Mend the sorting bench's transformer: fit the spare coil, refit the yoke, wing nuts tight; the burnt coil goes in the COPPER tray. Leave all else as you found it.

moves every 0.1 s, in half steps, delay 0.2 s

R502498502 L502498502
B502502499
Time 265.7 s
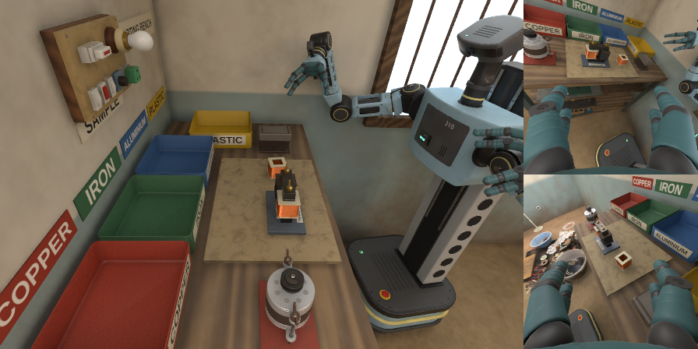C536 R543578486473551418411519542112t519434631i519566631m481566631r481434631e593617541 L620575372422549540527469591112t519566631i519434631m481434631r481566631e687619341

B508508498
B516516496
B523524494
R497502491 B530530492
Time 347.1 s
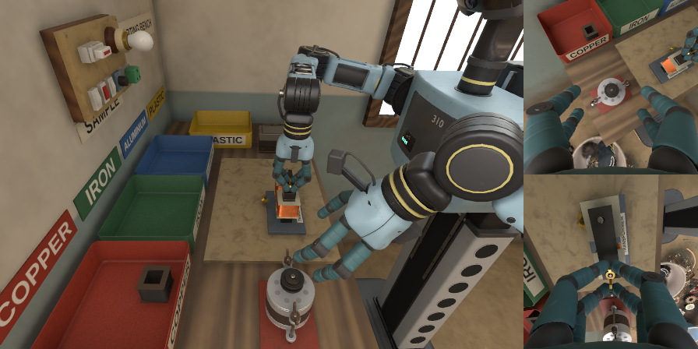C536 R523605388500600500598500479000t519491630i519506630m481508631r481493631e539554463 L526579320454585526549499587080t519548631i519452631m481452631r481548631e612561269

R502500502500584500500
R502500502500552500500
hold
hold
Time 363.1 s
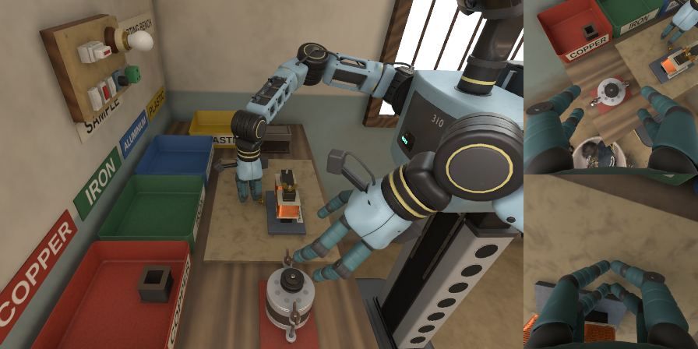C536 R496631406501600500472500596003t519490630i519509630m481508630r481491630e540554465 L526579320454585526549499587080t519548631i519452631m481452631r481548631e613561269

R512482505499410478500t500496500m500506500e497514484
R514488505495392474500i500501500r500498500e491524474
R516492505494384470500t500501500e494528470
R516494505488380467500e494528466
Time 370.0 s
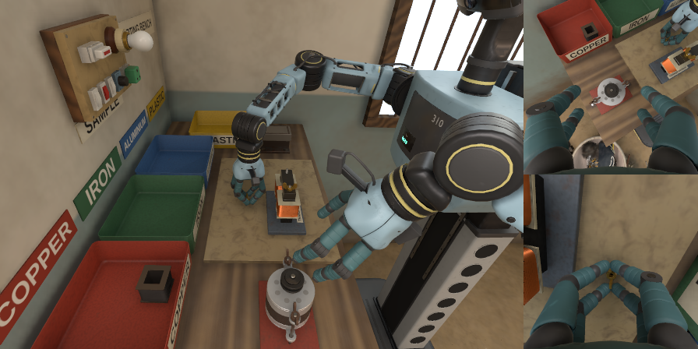C536 R496633407500600500403500474000t519492631i519506631m481508630r481492630e540559468 L526579320454585526549499587080t519548631i519452631m481452631r481548631e613561269

hold
Rt500507498i500488494r500509496
R502498502
hold
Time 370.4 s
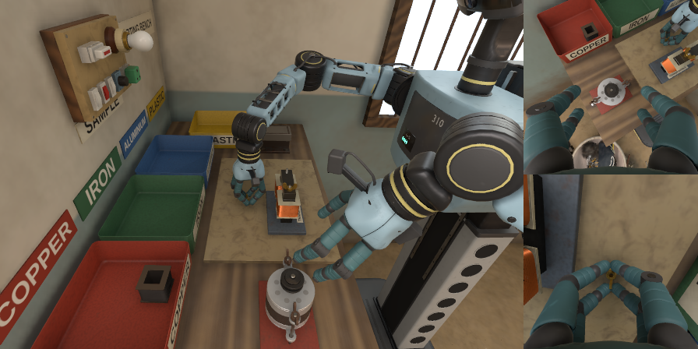C536 R496634407499600500403499474000t519492630i519507631m481508630r481493630e540559468 L526579320454585526549499587080t519548631i519452631m481452631r481548631e613561269

hold
R502500502
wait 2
Rt500503499i500493497m500495498r500505498
R502500502500498500500t500499500i500499500m500499500r500499500
Rt500498500i500502500m500502500r500498500
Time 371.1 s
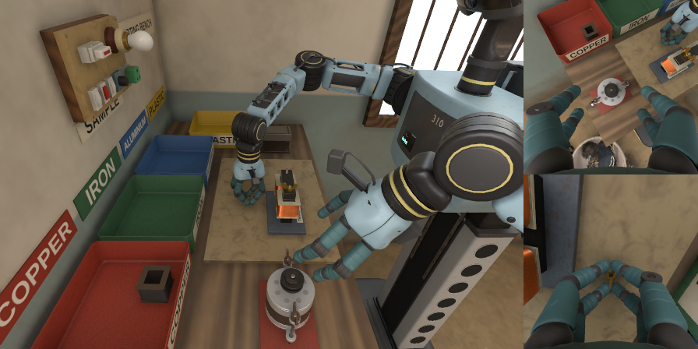C536 R496633407500600500403500474000t519492631i519507631m481508630r481493630e540559468 L526579320454585526549499587080t519548631i519452631m481452631r481548631e612561269

R504498502t500496500i500504500m500504500r500496500
R504492502t500491500i500511499m500510500r500491500
R502484502500502500500i500511499m500510500r500491500
R502478502i500507500m500506500r500494501
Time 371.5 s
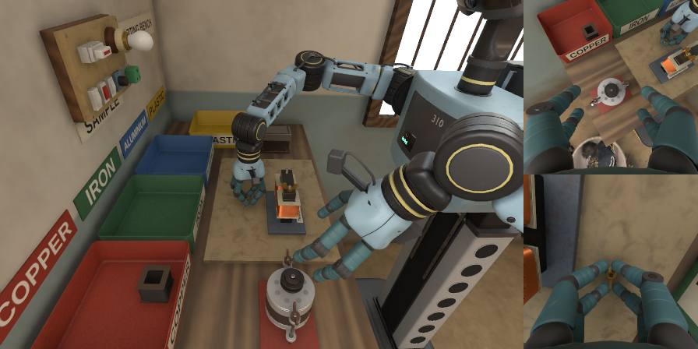C536 R496633407500600500404500474003t519490631i519509632m481510631r481490630e540559468 L526579320454585526549499587080t519548631i519452631m481452631r481548631e612561269

R502478502
R502484502
R502490502
hold
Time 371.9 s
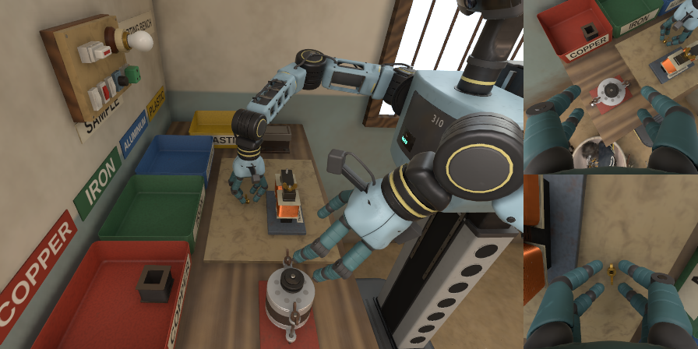C536 R496631407500600500403500474021t519482631i519518631m481518631r481482631e540558468 L526579320454585526549499587080t519548631i519452631m481452631r481548631e613561269

hold
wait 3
R502504502t500506500i500494500m500495500r500506500
R500510504500498500500
R500516504500496500500t500506500i500494500r500506500
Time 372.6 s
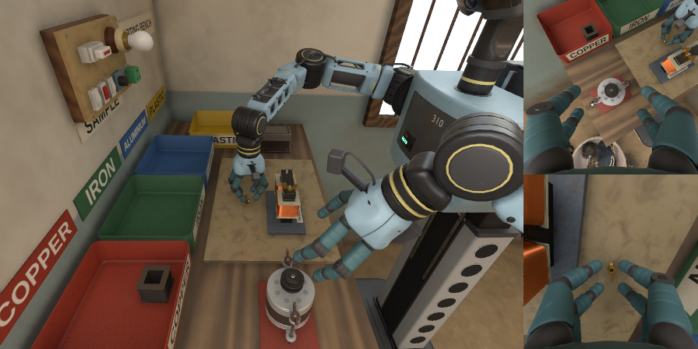C536 R496630407500600500403500474021t519482631i519518631m481518631r481482631e540558469 L526579320454585526549499587080t519548631i519452631m481452631r481548631e613561269

R500522506t500506500i500494500m500495500r500506500
R500520504t500506500i500494500m500495500r500506500
R500516504t500506500i500494500r500506500
Rt500505500i500494500m500495500r500506500
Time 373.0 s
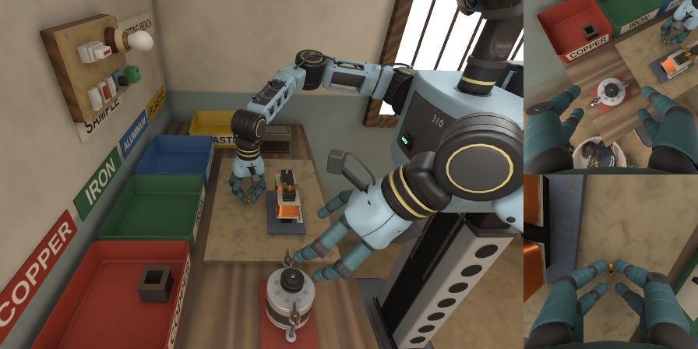C536 R496632408500600500404500473007t519489631i519512631m481513631r481489631e540559468 L526579320454585526549499587080t519548631i519452631m481452631r481548631e612561269

Rt500500499i500499499m500495500r500502499
Rt500504498i500495498m500497499r500504498
R502502502t500507497i500490495m500493496r500509495
Rt500509496i500486493m500490494r500513493
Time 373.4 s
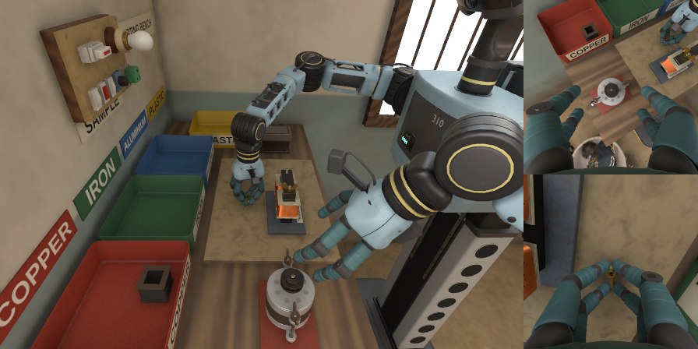C536 R496634408500600500404500473000t519492632i519509632m481509632r481493632e539560468 L526579320454585526549499587080t519548631i519452631m481452631r481548631e613561269

Ri500487494r500512494
Ri500487494
Rm500490496r500511495
R502496502
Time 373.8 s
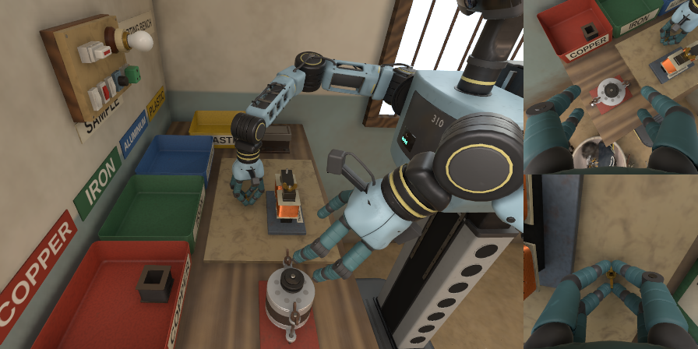C536 R496634408500600500404500473000t519493631i519508631m481509630r481494631e539560468 L526579320454585526549499587080t519548631i519452631m481452631r481548631e612561269

R502492502
R502482502500494500500
R502468502500484500500
R504456502500462500500
R504444502500436500500e504476504
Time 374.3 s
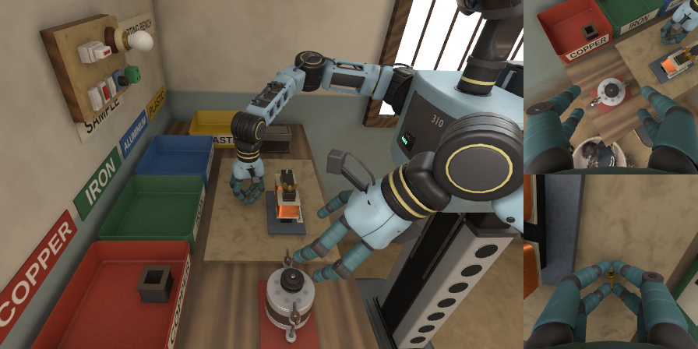C536 R496632408500600500404500471000t519493631i519508631m481509630r481494631e540559468 L526579320454585526549499587080t519548631i519452631m481452631r481548631e612561269

R506440502500410500500e504474504
R506436502500390500500e504476504
R508436502500380500500e504478504
R508436502500374500500
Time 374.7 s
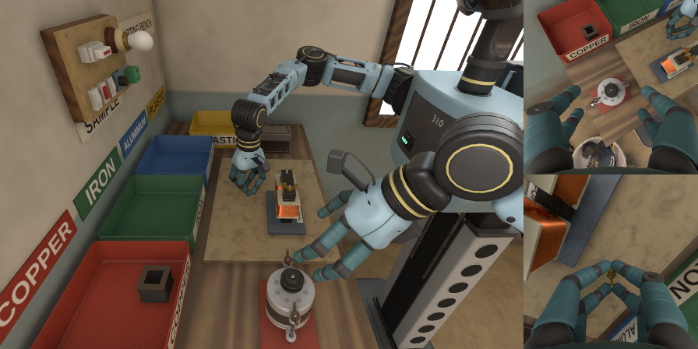C536 R496624408500600500421500439000t519493631i519508631m481509630r481494631e540556469 L526579320454585526549499587080t519548631i519452631m481452631r481548631e613561269

R508438502500372500500
R508438500500370500500
R512442501500370500500e504484502
R522446501502372500500e506482506
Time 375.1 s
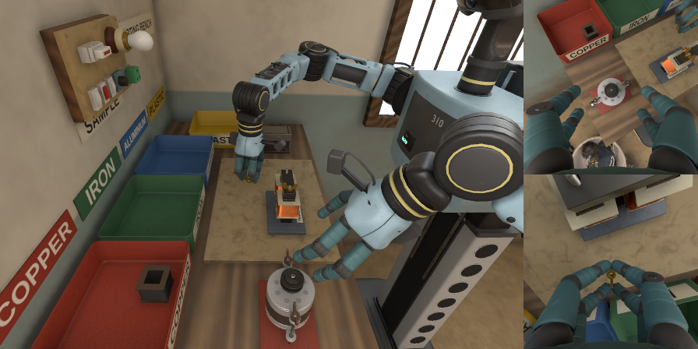C536 R497613408500600500480500402000t519493631i519508631m481509630r481494631e541553471 L526579320454585526549499587080t519548631i519452631m481452631r481548631e613561269

R534456502502372500500e505486510
R548466501502372500500e507492518
R558474501500372500500e509494524
R564478499500370500500e509496524
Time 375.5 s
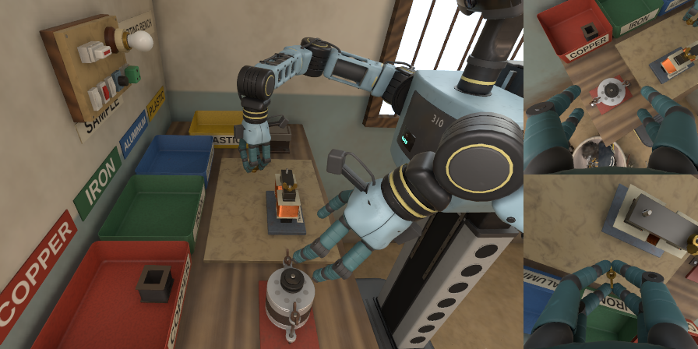C536 R501605408500600500550500413000t519493631i519508631m481509630r481494631e542550472 L526579320454585527549499587080t519548631i519452631m481452631r481548631e613561269

R566480499500372500500e509496524
R568480500500372500500
R566482499500376500500
R562486501502380498500
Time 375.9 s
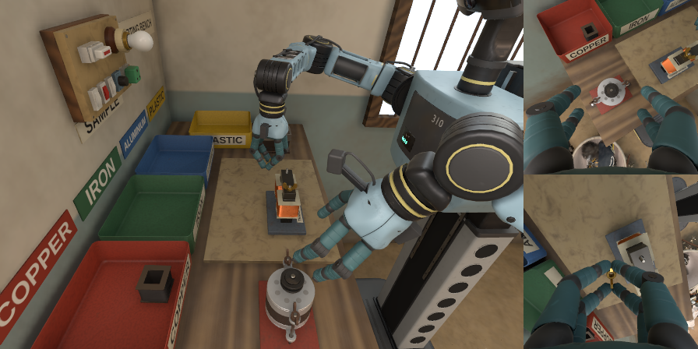C536 R511601407499600500595501469000t519493631i519508631m481509630r481494631e543549476 L526579320454585527549499587080t519548631i519452631m481452631r481548631e612561269

R554492501502398498500
R542500500500422498500r500510496e502504506
R528506501500450500500
R514510503500474500500
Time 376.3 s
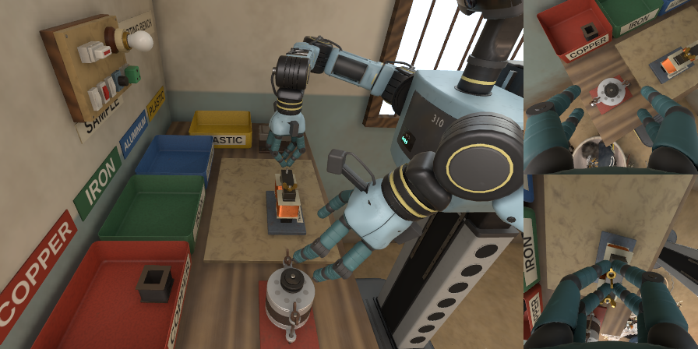C536 R520599407500600500594500533000t519493631i519508631m481509630r481494631e544550479 L526579320454585526549499587080t519548631i519452631m481452631r481548631e613561269

R506508502
hold
R502502502
hold
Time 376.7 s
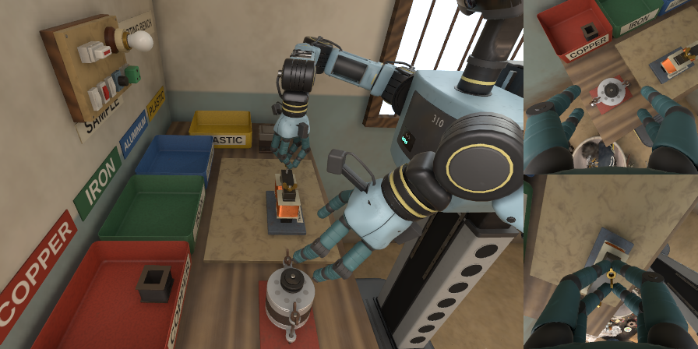C536 R523601407500600500588500548000t519493631i519508631m481509631r481494631e544550480 L526579320454585526549499587080t519548631i519452631m481452631r481548631e612561269

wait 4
R502500500
R502502500
hold
R502504500
R502504500
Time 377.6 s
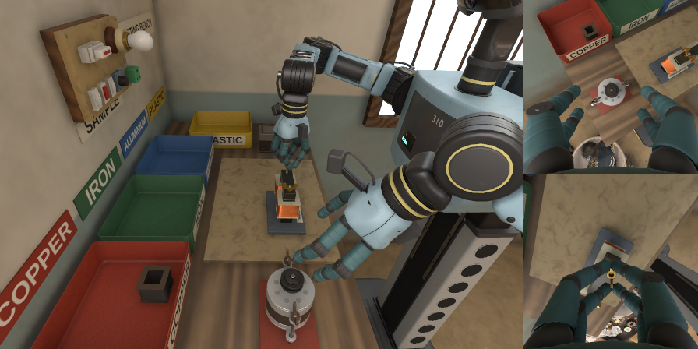C536 R523601407500600500588500548000t519493631i519508631m481509631r481494631e544551480 L526579320454585526549499587080t519548631i519452631m481452631r481548631e612561269

R502506500
R502506502
R502506502
R502508502
